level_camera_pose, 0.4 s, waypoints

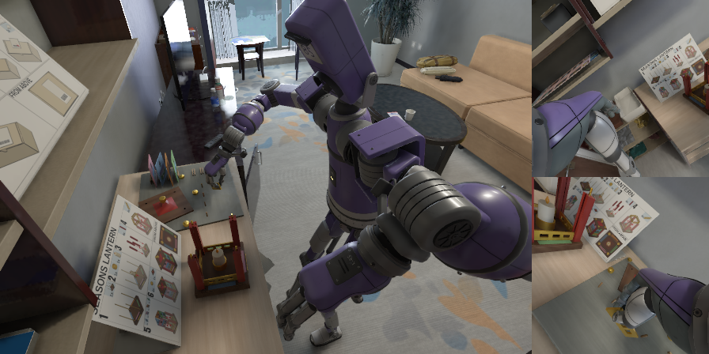R -236 784 915, -2 100 4, -84 0 -54, 1, tips 14 37 125, 21 52 124, 5 54 126, -10 40 66. L 67 430 210, 0 100 0, 97 0 23, 96, tips 15 12 123, 21 -106 124, 4 -106 125, -13 -107 122. Base. Camera 893, -3 63 77, 100 4 0
R441696479498600504416500446001t500500500i500500500m500500500r500500500 L517608303500600500597500523096t500500500i500500500m500500500r500500500 B500500500

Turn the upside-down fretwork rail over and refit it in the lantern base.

R441691479514597479416501446000t500507498i500496498m500498499 L517608302500600500597500523096
